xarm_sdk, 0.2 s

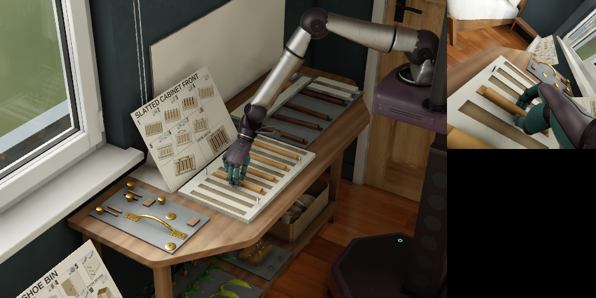R 471 442 31, 0 3 -100, 1 100 3, 16, tips 16 33 124, 24 64 125, 6 64 124, -10 42 56, -22 42 51. Base. Camera -543 1997 1382, 48 -69 -55, -83 -56 -1
arm.set_servo_cartesian([470.7, 442.0, 30.6, 178.5, 0.1, 179.5])
arm.set_gripper_position(139)
arm.move_thumb(15.6, 33.2, 123.6)
arm.move_index(23.5, 63.8, 125.0)
arm.move_middle(6.3, 64.1, 124.4)
arm.move_ring(-10.4, 42.5, 55.8)
arm.move_little(-21.8, 42.1, 50.9)
base.move(0.0, 0.0, 0.0)

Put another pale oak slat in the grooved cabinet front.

arm.set_servo_cartesian([470.8, 442.4, 30.6, 178.4, 0.1, 179.6])
arm.set_gripper_position(115)
arm.move_thumb(15.6, 33.7, 123.6)
arm.move_index(23.6, 63.9, 125.1)
arm.move_middle(6.3, 64.2, 124.5)
arm.move_ring(-10.6, 42.7, 55.5)
arm.move_little(-21.0, 41.2, 51.6)
base.move(0.1, 0.0, 0.0)
